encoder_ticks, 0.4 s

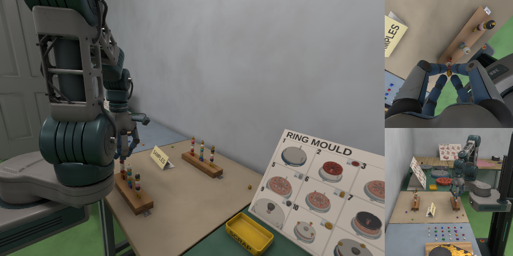R joints 57 -110 -8 138 0 50 -120, 299 54 130, 0 0 -100, -99 12 0, 19, tips 0 -19 157, 19 0 157, 0 19 157, -19 0 158. Torso joints 572. Base. Camera 80 -560 442, 64 71 -31, 76 -65 7
2692,800,1957,3619,2052,2613,681,19,0,-19,157,19,0,157,0,19,157,-19,0,158,572,0,0,2048

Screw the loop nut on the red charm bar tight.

2651,839,1931,3645,2047,2613,200,19,0,-19,157,19,0,157,0,19,157,-19,0,158,572,0,0,2048
